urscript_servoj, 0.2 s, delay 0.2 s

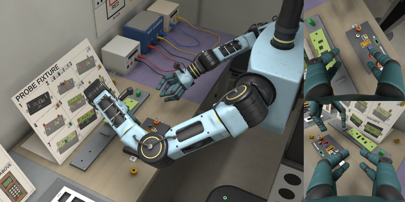R joints 33 46 -66 127 18 -44 126, 444 -4 110, 58 60 -55, 72 -69 0, 25, tips 19 -20 131, 19 20 131, -19 21 131, -19 -21 131. L joints 50 38 -46 78 87 -97 0, 494 177 96, -23 -45 -86, -88 48 -2, 68, tips 19 42 131, 19 -42 131, -19 -42 131, -19 42 131. Torso joints 709. Base. Camera -65 999 1080, 36 -65 -67, -87 -49 0
servoj([0.5719, 0.8080, -1.1604, 2.2129, 0.3135, -0.7711, 2.2006]) # right
rq_move(199) # right
set_thumb([0.019, -0.020, 0.131]) # right
set_index([0.019, 0.020, 0.131]) # right
set_middle([-0.019, 0.021, 0.131]) # right
set_ring([-0.019, -0.021, 0.131]) # right
servoj([0.8662, 0.6555, -0.8031, 1.3536, 1.5158, -1.6924, 0.0072]) # left
rq_move(101) # left
set_thumb([0.019, 0.042, 0.131]) # left
set_index([0.019, -0.042, 0.131]) # left
set_middle([-0.019, -0.042, 0.131]) # left
set_ring([-0.019, 0.042, 0.131]) # left
set_torso([0.709])
set_base([0.000, 0.000, 0.0000])

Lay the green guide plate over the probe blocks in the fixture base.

servoj([0.6938, 1.1074, -1.2030, 2.2206, 0.6709, -0.5202, 1.9884]) # right
servoj([1.0737, 0.4725, -1.0739, 1.2954, 1.2488, -1.7980, -0.6564]) # left
rq_move(100) # left
set_base([0.000, 0.000, 0.0001])
